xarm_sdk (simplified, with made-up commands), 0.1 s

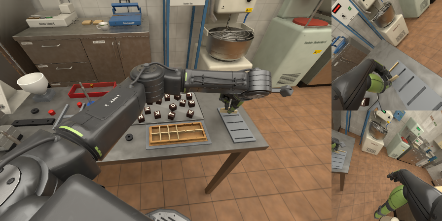R 391 -413 348, 0 0 -100, 100 0 0, 96, tips 15 -12 123, 21 106 124, 4 106 125, -13 107 122, -28 104 102. L 576 -28 64, -3 0 -100, -94 -34 3, 0, tips 14 -39 124, 24 -54 125, 6 -54 125, -10 -40 61, -21 -39 55. Base. Head 27 47. Camera 94 32 485, 61 31 -73, 45 -89 0
right.set_servo_cartesian([390.8, -412.8, 348.3, -179.9, -0.2, 90.0])
right.set_gripper_position(850)
right.move_thumb(14.9, -12.0, 123.1)
right.move_index(21.1, 105.6, 124.2)
right.move_middle(3.9, 106.3, 125.3)
right.move_ring(-12.5, 106.7, 121.6)
right.move_little(-28.1, 104.4, 102.2)
left.set_servo_cartesian([576.1, -28.4, 64.4, 178.3, 0.6, -70.4])
left.set_gripper_position(0)
left.move_thumb(14.4, -39.2, 124.4)
left.move_index(24.2, -53.7, 125.1)
left.move_middle(5.8, -53.6, 125.2)
left.move_ring(-9.5, -39.7, 61.3)
left.move_little(-20.8, -39.3, 55.3)
base.move(0.0, 0.0, 0.0)
head.move(26.5, 46.5)

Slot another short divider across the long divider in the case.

right.set_servo_cartesian([391.2, -412.1, 348.4, -179.9, -0.1, 90.0])
left.set_servo_cartesian([543.3, 0.7, 77.2, 175.8, 1.2, -87.1])
left.move_thumb(15.9, -50.8, 120.0)
left.move_index(22.6, -47.3, 122.6)
left.move_middle(5.4, -47.0, 122.1)
left.move_ring(-9.5, -39.7, 58.8)
left.move_little(-20.7, -39.7, 53.6)
